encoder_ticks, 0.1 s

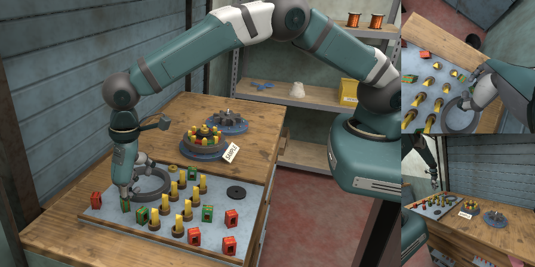R joints -31 53 67 60 -42, 571 294 118, -17 -57 -80, 25 77 -59, 16, tips 17 25 106, 17 68 107, 6 44 74. Torso joints 656. Base. Camera 270 846 571, 25 -85 -46, -95 -30 3
1696,2648,2805,2730,1575,16,17,25,106,17,68,107,6,44,74,656,0,0,2048

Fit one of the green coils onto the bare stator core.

1688,2702,2757,2733,1554,16,17,25,107,17,69,107,6,44,75,656,0,0,2048
